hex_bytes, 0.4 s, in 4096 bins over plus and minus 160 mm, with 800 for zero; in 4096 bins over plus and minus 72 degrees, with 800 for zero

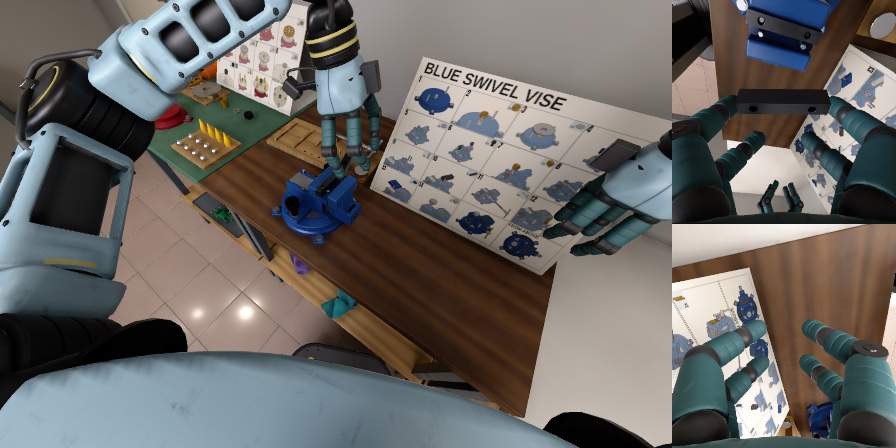R 344 275 174, 0 100 0, -73 0 -69, 29, tips 19 -23 131, 19 23 131, -19 22 131, -19 -22 131. L 38 242 303, 28 95 -12, 37 0 93, 71, tips 18 42 131, 19 -45 131, -19 -25 130, -19 24 129. Base. Camera 456, 0 83 56, 100 0 0

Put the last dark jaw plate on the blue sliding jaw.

7FC8037FF800800800BD38008008008008008008008008008008008009677B796C8517CC9157F380084080180079F80C8007B480980084C809800800800
